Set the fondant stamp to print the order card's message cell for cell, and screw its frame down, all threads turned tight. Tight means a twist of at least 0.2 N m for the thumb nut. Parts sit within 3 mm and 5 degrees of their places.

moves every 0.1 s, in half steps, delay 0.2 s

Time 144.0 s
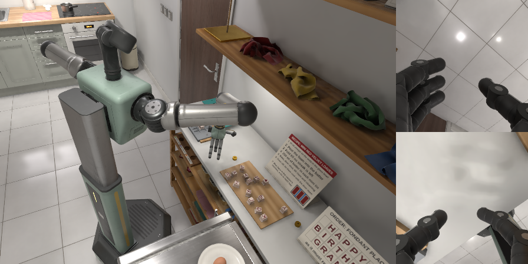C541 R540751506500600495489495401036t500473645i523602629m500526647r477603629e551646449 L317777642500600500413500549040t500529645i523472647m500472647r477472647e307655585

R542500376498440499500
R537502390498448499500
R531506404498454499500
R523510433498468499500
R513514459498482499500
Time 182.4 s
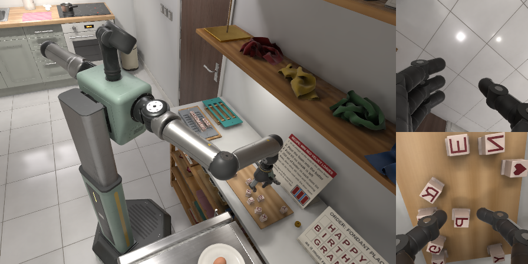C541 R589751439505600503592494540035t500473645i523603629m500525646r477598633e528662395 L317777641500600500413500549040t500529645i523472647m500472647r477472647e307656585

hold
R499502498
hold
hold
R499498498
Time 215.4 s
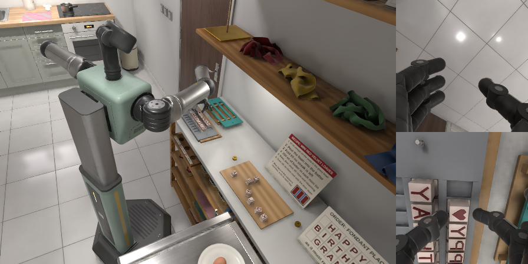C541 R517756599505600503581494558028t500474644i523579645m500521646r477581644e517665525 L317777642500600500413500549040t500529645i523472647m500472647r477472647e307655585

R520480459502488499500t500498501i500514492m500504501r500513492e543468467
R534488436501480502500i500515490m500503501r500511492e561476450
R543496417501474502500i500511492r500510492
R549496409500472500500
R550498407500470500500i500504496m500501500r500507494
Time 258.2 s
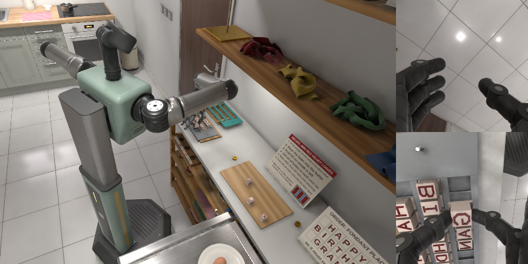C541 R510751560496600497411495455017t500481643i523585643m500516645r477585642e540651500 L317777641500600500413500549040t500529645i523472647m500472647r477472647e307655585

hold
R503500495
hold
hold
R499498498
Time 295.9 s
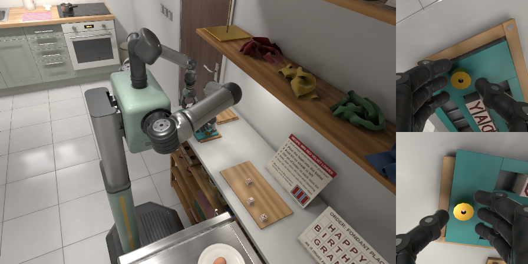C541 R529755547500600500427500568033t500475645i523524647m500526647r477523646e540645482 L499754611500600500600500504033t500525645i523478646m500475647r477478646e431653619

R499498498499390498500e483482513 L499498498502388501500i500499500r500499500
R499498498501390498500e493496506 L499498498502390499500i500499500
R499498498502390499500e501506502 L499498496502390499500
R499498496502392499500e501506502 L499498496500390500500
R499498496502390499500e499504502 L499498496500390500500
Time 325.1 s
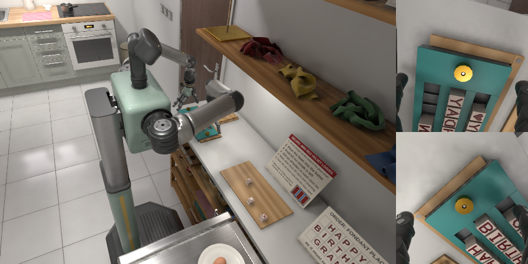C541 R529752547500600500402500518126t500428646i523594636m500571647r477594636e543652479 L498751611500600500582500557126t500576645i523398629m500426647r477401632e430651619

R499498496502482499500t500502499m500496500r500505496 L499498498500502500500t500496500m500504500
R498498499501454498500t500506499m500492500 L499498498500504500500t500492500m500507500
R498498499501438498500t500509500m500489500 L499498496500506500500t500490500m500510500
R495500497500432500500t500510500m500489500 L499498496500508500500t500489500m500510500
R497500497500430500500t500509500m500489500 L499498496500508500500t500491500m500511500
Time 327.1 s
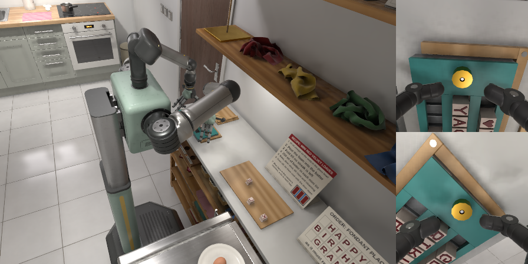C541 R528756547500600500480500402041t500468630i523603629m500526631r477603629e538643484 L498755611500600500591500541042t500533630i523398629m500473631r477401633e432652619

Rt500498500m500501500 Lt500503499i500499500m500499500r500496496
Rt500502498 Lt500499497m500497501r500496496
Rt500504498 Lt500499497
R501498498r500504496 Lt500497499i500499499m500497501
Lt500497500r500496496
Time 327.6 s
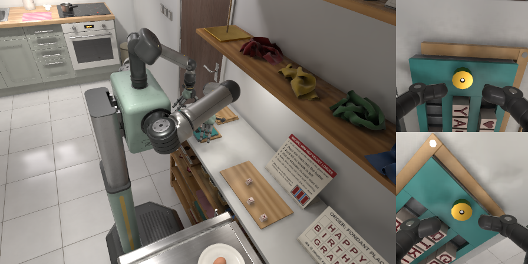C541 R529756547500600500480500402040t500468630i523603629m500525630r477598633e538644484 L498755611500600500591500541038t500531629i523398629m500476630r477402633e432652619

Rt500503499r500504496
hold
Lr500494494
R499502496t500502500m500499500r500505496 L499500496t500498500m500501500r500495496
R499516496t500501500i500499501m500498500e501520504 L499514496t500498499i500501501m500503499r500496496
R498528494t500504499i500496503m500492498r500502498e505536503 L499526496t500495498i500504504m500508497r500499499
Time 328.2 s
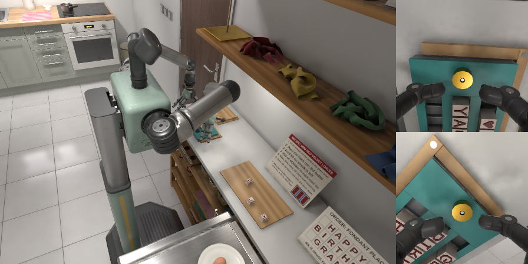C541 R529756547500600500480500402036t500472629i523603628m500526630r477598633e538644484 L498755611500600500591500541036t500528629i523398629m500474630r477402633e432652619

R499526496t500501500i500500501m500499500r500503497e506536500 L499524498t500499500i500500501m500502500r500498498
R499516498r500503497e502526501 L499516498t500496499i500503502m500505499r500502502
R499506496r500503498e501516502 L499506496t500501501i500498498m500497502r500498499
R497502497t500501500m500498500r500504497e497510505 L499502496t500500501i500498498m500500501
Rt500505500m500495500e499504502 Lt500497500m500503501
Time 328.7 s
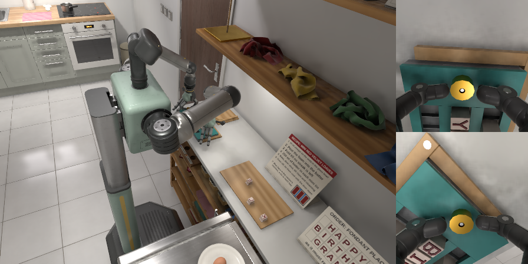C541 R529762547500600500480500402031t500474629i523602629m500523630r477599632e540650483 L498761611500600500591500541028t500525628i523401632m500479629r477399631e433654619

R499500496 Lt500495500
Rt500505500m500496500 Lt500495500m500505500
Rt500499500m500496500 Lt500496500m500505500
Rm500496501 Lt500498498m500506497r500499499
Rt500502498i500499501m500496498r500501499 Lt500493495i500501500m500514492r500502501
Rt500508496i500495504m500488494r500499501 Lt500488492i500503503m500521486r500505504
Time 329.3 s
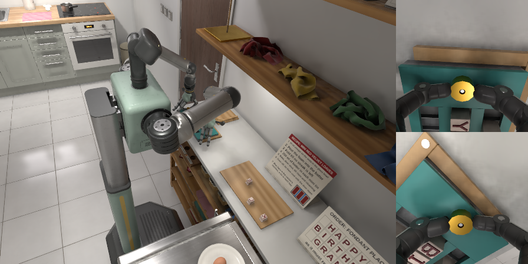C541 R529762547500600500480500402023t500477629i523603629m500518630r477601631e540651483 L498761611500600500591500541022t500521629i523401632m500481631r477399631e434654619

Rt500513493i500494505m500481488r500496504 Lt500487493i500506504r500507505
Rt500514493i500494505m500480487r500493506 Lt500486493i500505504m500522487r500505504
R499498498499504498500t500515493i500494505m500479487r500492506 L499496498500504500500i500506504r500503502
R499496498499518498500i500494505 L499496498500518500500i500507504r500501501
R499496498502532499500i500493505m500478487r500494504 L499496498500532500500i500505503r500501501
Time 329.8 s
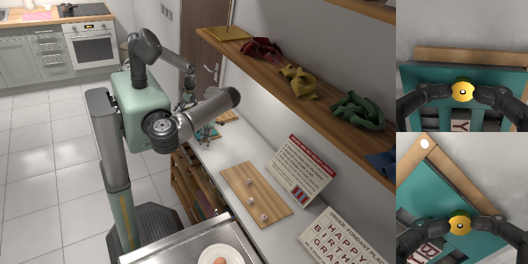C541 R529763547500600500480500402019t500479628i523597634m500516630r477596635e540651483 L498761611500600500591500541020t500521628i523407637m500482630r477410639e434654619

R499498496502540501500i500493504r500494504 L499496498502540499500i500505503r500502501
R499498496501540502500i500494504r500494504 L499496498502540499500i500506503r500501501e500512500
R499498496500540500500i500494504r500495503 L498496499499540498500
R499498496500536500500i500493504 L498496499499536498500
R499498496500520500500i500497502 L497496497500522500500i500504502
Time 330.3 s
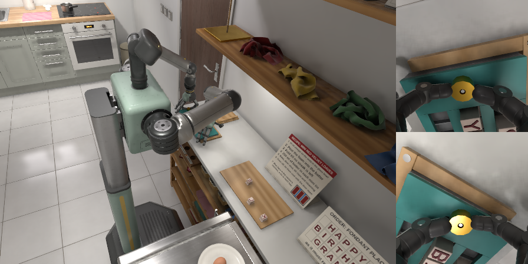C541 R528762547500600500450500413019t500480628i523588640m500516630r477587641e541654482 L498761611500600500599500511020t500520629i523416642m500482630r477413642e434655619

Rr500498501
Ri500499500r500498501
Ri500500499r500498501
hold
Ri500498501r500498501
R499498496502512499500i500495502 L498496499500510500500
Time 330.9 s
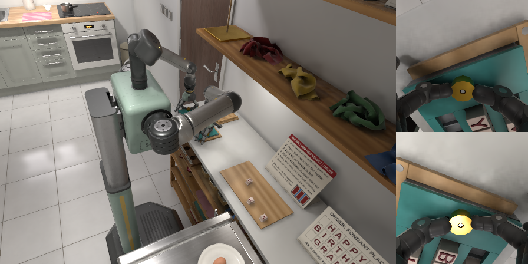C541 R528762547500600500440500420019t500480628i523582643m500516630r477583643e542655482 L498761611500600500600500498020t500520629i523421645m500483630r477412641e433655619

R499498496500528500500 L498496499500526500500
R499498496500536500500 L498496499502538499500
R499498496500540500500 L498496499501542498500
R499498496500540500500 L499496498499540498500
R499498496500540500500 L499496498500540500500
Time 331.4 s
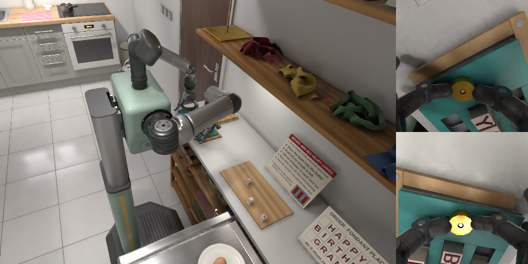C541 R528762547500600500427500431019t500480628i523578645m500516630r477582644e542657482 L498761611500600500598500482020t500520629i523421645m500483630r477412641e433655619

R499498496502530499500 L499496498500530500500
L499496498500514500500
hold
hold
Rt500513493r500499500 Lt500487493i500501500r500499499
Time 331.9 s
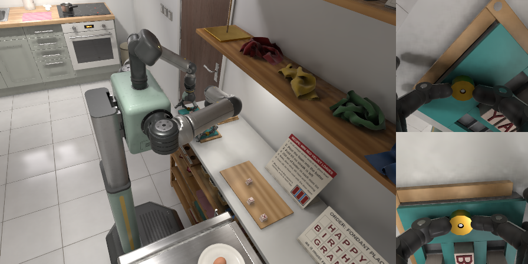C541 R528762547500600500411500454019t500480629i523578645m500516630r477582644e543660481 L498761611499600500590501456020t500521629i523421645m500482631r477412641e434655619

R501498498500498500500t500506497m500489495 L498498499499500498500t500494497m500511495
R501498498500494500500t500499500m500499500r500501500 L498496499499494498500t500501500i500499500m500501500r500499500
R499498498502490499500m500501500r500501500 L498496499502486499500i500499500m500499500r500498499
R498496501502482499500t500499500 L499496498502478499500
R498496499502462499500t500499500 L501496496500456500500t500500499m500499500
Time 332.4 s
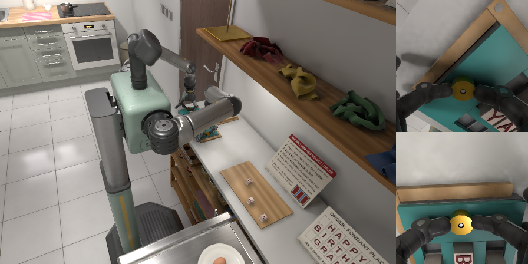C541 R528762547500600500413500451021t500479629i523578645m500517631r477582644e542660481 L498761611500600500591500459022t500522629i523421645m500482631r477414642e433655619

R498496499499442498500t500498500m500501500 L499496496499432498500t500501500m500498500e500498500
R498498499499436498500t500494500i500503499m500505500r500502499 L499498496500424500500t500505500i500497499m500494500r500498499
R498498499502442499500t500493500i500512494m500507499r500510493 L499498498500430500500i500487493m500494499r500493495
R499500498502460499500t500495500i500514492m500506499r500511493 L499500496502450499500t500503500i500486492m500496499r500491493
R499500496500478500500t500505500i500521486m500497499r500518486 L499498496502474499500t500496500i500481486m500503500r500487489
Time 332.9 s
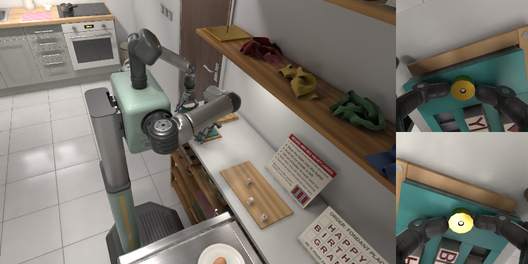C541 R528762547500600500442500419028t500475629i523579644m500521631r477583643e541656482 L498761611500600500599500511029t500524629i523419644m500478631r477411640e433655619

R497500497t500509500m500495500 L499498496500490500500t500492500m500505500
Rt500508500 Lt500493500
Rm500495500 Lt500501500m500505500
Rt500497500m500495500r500502499 Lt500502500m500505500
Rt500499499m500496498 Lt500499498m500504498r500495496
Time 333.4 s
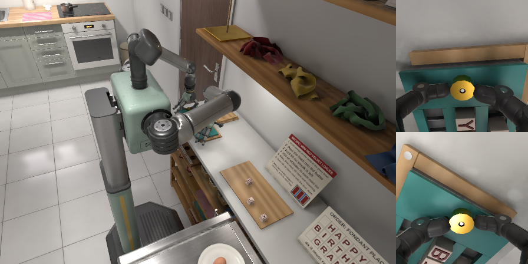C541 R528762547500600500455500411024t500479629i523602630m500520630r477601629e541655483 L499761611500600500596500529024t500522629i523401632m500480631r477403634e433656619

Rt500505496i500498502m500488493r500498502 Lt500492496i500501500m500511494r500498498
Rt500512493i500494505m500482488r500494505 Li500504503r500502502
R499498498500502500500t500513493i500492506m500481488r500494505 L499498498500502500500t500494497i500507505m500507496r500506505
R499496498500516500500t500514494i500493506m500479489r500494505 L499498498500512500500t500493497i500505504m500509496r500506505
R499496498500532500500i500494505r500494505 L499498498500524500500i500503502r500506504
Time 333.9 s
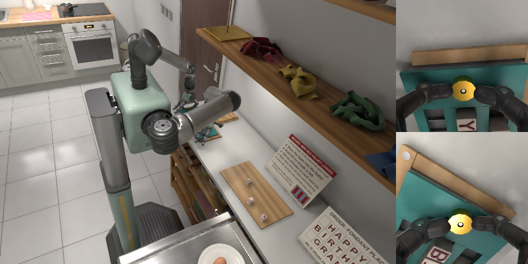C541 R528763547500600500455500411021t500479628i523599633m500517629r477600631e541655483 L498761611500600500596500529021t500522628i523405636m500483630r477403634e433656619

R499496498500540500500i500493504m500479488r500493505 L498498499500530500500t500492497m500511495r500505503
R499498498500540500500r500493504 L498498499500530500500t500491497i500501500m500513494r500503502
R499498498500540500500i500497502r500493504 L498498501502530499500t500490496i500502501m500515492r500505503
R499498498500538500500r500493504 L498498501500528500500t500489495i500504502m500517491r500506503
R499498496500524500500r500493504 L499498498500518500500t500488494i500506503m500519489r500504502
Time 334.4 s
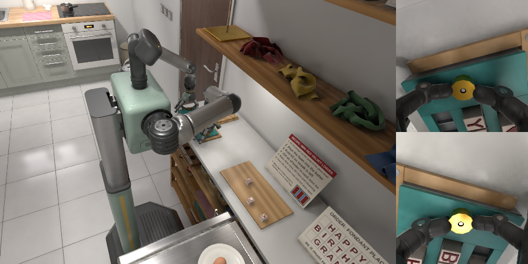C541 R528762547500600500430500428020t500479628i523586642m500517630r477590639e542657482 L498761611500600500600500506021t500521628i523411640m500483630r477411639e433656619

Lt500487493m500520488r500504502
Rt500514492r500494503 L499498496500502500500t500486493i500505503m500521488r500505502
R499498496500502500500r500494503 Li500505503m500522488
Lr500504502
R499498496500504500500 L499498498500504500500
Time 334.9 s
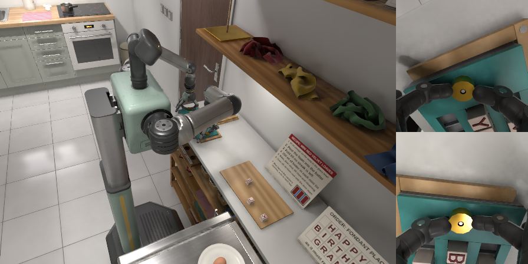C541 R528762547500600500421500438020t500479629i523587642m500517630r477581643e542659482 L498761611500600500600500495020t500521628i523418643m500483630r477419644e433656619

R499498496500512500500 L499498498500518500500
R499498496500520500500 L499498498500532500500
R499498498501526502500 L499498498500538500500
R501498498502526499500e502502501 L499498498500538500500
R501498496502516499500 L499498496502526499500e506496498
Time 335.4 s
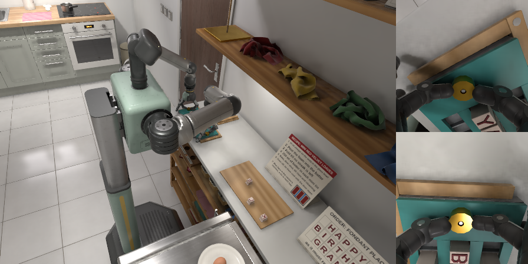C541 R528762547500600500416500446020t500479629i523587642m500518630r477578645e542659482 L498761611500600500598500480019t500520628i523421645m500484630r477421645e433656619

hold
hold
Li500499499m500522486r500501500
Rt500510495i500501499m500483491r500499501 Lt500489495m500517490
R501500496500498500500t500504498i500501500m500494497r500499500 L497500497500498500500t500496498i500499500m500506497
R501500496500496500500t500499500m500500501r500499500 L497500497500494500500t500501500i500500501m500500501r500499500
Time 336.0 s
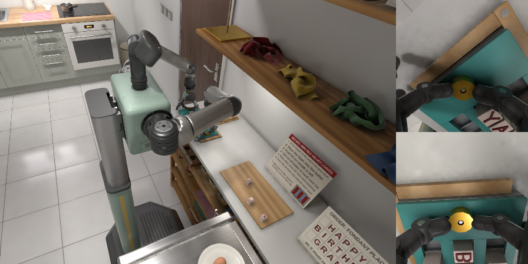C541 R528762548500600500412500453020t500479629i523587641m500517630r477579644e542660481 L499761611500600501594500467020t500521629i523421645m500483631r477422645e434655619

R501498496500496500500i500501499m500501500 Li500501501m500499500
Rt500499500 Lt500501500m500499500
Rt500499500i500499501m500501500 L499498496t500501500i500501500m500499500
R501498496t500497500i500498502m500503500 Lt500503500m500497500
R501496496t500493500i500505497m500507500r500505498 L499496498t500507500i500492495m500492500r500492496
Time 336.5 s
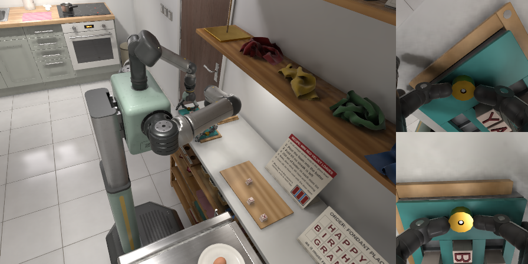C541 R528762548500600500413500451023t500478629i523586642m500519631r477579644e542660481 L499761611500600500595500470023t500522629i523421646m500482631r477421645e434655619

R499494496t500490501i500509494m500509499r500512494 L499492498t500510501i500484490m500491499r500486492
R499480498t500495500i500511492m500506499r500519488 L499476498t500506500i500483489r500486492
R498464499t500498500i500506495r500516489 L499458496t500502500i500487491m500497500r500488492
R495446495t500501500i500504497r500512491 L495436491t500499500i500490492r500491493
R488434487i500504496e502450491 L491422484i500493494r500492493e482474501
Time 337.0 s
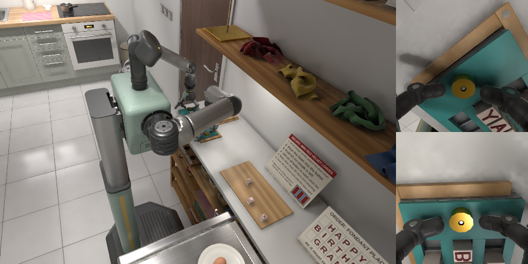C541 R528761547500600500413500451039t500470629i523593637m500527630r477590639e543659481 L498759611500600500595501469038t500530629i523409638m500474630r477410639e433654619

R473430472t500497500i500505496m500503500r500504497e506440484 L483422469t500503500i500495496m500497500r500493494e479472500
R459436458t500493504m500507504e506434477 L477434457t500506503m500493503r500493494e481478499
R451452452t500493504i500505496m500507505e506450477 L478454460t500508505m500492505r500496496e485488498
R456464454500500500500e507470479 L485470471m500494504r500498498
R465476464 L493486483
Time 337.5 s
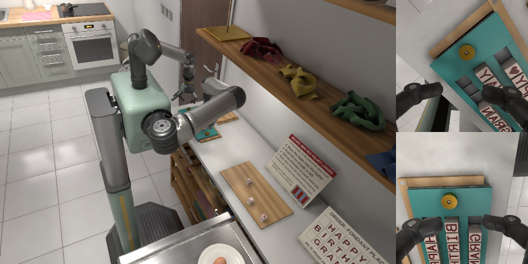C541 R523745542500600500413500451043t500469629i523595636m500530631r477603629e544645477 L495741605500600501595500469043t500531629i523398629m500470631r477400631e427649619

R476484476i500504496m500501501
R487492485i500504496 L499498498
hold
Rt500499500
hold
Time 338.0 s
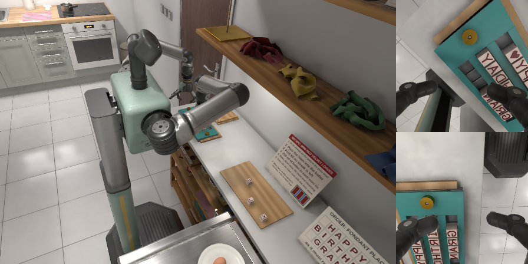C541 R515739534500600500413500451054t500464633i523598633m500536635r477603629e546640472 L493737602500600500595500469055t500537634i523398629m500465635r477398630e425647618

hold
hold
hold
hold
hold
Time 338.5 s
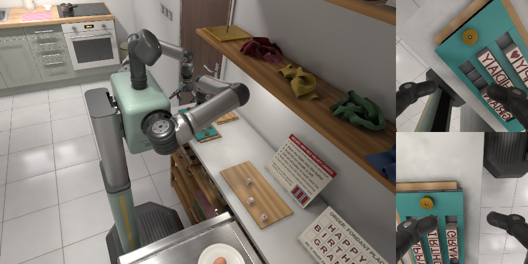C541 R515739534500600500413500451055t500463633i523598633m500536635r477603629e546640472 L493737602500600500595500469055t500537634i523398629m500465635r477398629e425647618

hold
hold
hold
hold
hold
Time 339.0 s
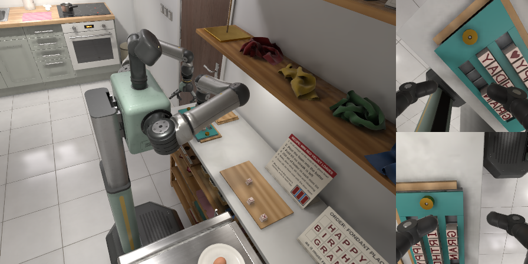C541 R515739534500600500413500451055t500463633i523598633m500536635r477603629e546640472 L493737602500600500595500469055t500537634i523398629m500465635r477398629e425647618

done
